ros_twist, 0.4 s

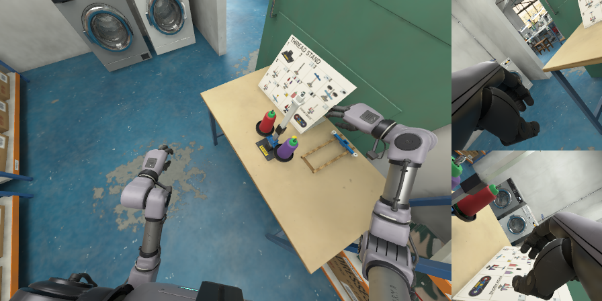R 629 -359 241, 55 14 -83, 43 80 42, 36, tips 15 21 124, 23 72 125, 5 72 125, -11 40 66, -27 38 59. L 409 291 120, 43 6 -90, -90 -4 -43, 25, tips 15 -27 124, 22 -67 125, 5 -67 125, -11 -40 66, -27 -38 59. Base. Head 9 67. Camera 218 9 739, 39 6 -92, 16 -99 0

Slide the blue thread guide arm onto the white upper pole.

right_twist: {linear: {x: 0.027, y: -0.064, z: -0.041}, angular: {x: 0.27, y: 0.31, z: -0.60}}
right_gripper: {position: 0.038}
right_thumb: {thumb_x: 0.000, thumb_y: -0.003, thumb_z: 0.000}
right_index: {index_x: 0.000, index_y: 0.002, index_z: 0.000}
right_middle: {middle_x: 0.000, middle_y: 0.002, middle_z: 0.000}
right_ring: {ring_x: 0.000, ring_y: 0.000, ring_z: 0.000}
right_little: {little_x: 0.000, little_y: 0.000, little_z: 0.000}
left_twist: {linear: {x: 0.000, y: 0.000, z: 0.000}, angular: {x: 0.00, y: 0.00, z: 0.00}}
left_gripper: {position: 0.024}
left_thumb: {thumb_x: 0.000, thumb_y: 0.000, thumb_z: 0.000}
left_index: {index_x: 0.000, index_y: 0.000, index_z: 0.000}
left_middle: {middle_x: 0.000, middle_y: 0.000, middle_z: 0.000}
left_ring: {ring_x: 0.000, ring_y: 0.000, ring_z: 0.000}
left_little: {little_x: 0.000, little_y: 0.000, little_z: 0.000}
cmd_vel: {linear: {x: 0.000, y: 0.000}, angular: {z: 0.000}}
head: {pan: 0.00, tilt: 0.00}
